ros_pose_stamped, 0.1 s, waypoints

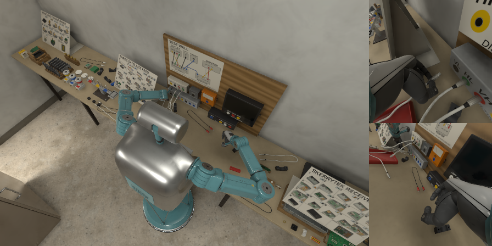R 411 -197 179, -14 22 -96, 84 54 0, 11, tips 18 29 107, 17 66 108, 7 43 74. L 560 392 49, 41 -23 -88, 1 -97 26, 0, tips 19 -36 106, 19 -56 108, 6 -46 62. Base. Camera -267 -345 1418, 45 30 -84, 56 -83 1
right_pose: {position: {x: 0.4115, y: -0.1972, z: 0.1794}, orientation: {x: -0.476, y: -0.869, z: -0.063, w: 0.117}}
right_gripper: {position: 0.0107}
right_thumb: {thumb_x: 0.0177, thumb_y: 0.0286, thumb_z: 0.1068}
right_index: {index_x: 0.0175, index_y: 0.0656, index_z: 0.1081}
right_middle: {middle_x: 0.0067, middle_y: 0.0430, middle_z: 0.0735}
left_pose: {position: {x: 0.5598, y: 0.3921, z: 0.0488}, orientation: {x: 0.970, y: 0.030, z: 0.205, w: 0.126}}
left_gripper: {position: 0.0000}
left_thumb: {thumb_x: 0.0188, thumb_y: -0.0360, thumb_z: 0.1055}
left_index: {index_x: 0.0187, index_y: -0.0555, index_z: 0.1075}
left_middle: {middle_x: 0.0064, middle_y: -0.0455, middle_z: 0.0622}
base: {forward: 0.0000, left: 0.0000, turn_left: 0.000}

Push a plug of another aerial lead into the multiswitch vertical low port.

right_pose: {position: {x: 0.4114, y: -0.1973, z: 0.1794}, orientation: {x: -0.479, y: -0.868, z: -0.064, w: 0.118}}
right_thumb: {thumb_x: 0.0173, thumb_y: 0.0286, thumb_z: 0.1064}
right_index: {index_x: 0.0174, index_y: 0.0653, index_z: 0.1083}
right_middle: {middle_x: 0.0067, middle_y: 0.0436, middle_z: 0.0733}
left_pose: {position: {x: 0.5595, y: 0.3924, z: 0.0485}, orientation: {x: 0.970, y: 0.029, z: 0.204, w: 0.127}}
left_gripper: {position: 0.0002}
left_thumb: {thumb_x: 0.0188, thumb_y: -0.0430, thumb_z: 0.1025}
left_index: {index_x: 0.0200, index_y: -0.0475, index_z: 0.1025}
left_middle: {middle_x: 0.0064, middle_y: -0.0450, middle_z: 0.0617}
base: {forward: 0.0003, left: -0.0002, turn_left: 0.000}
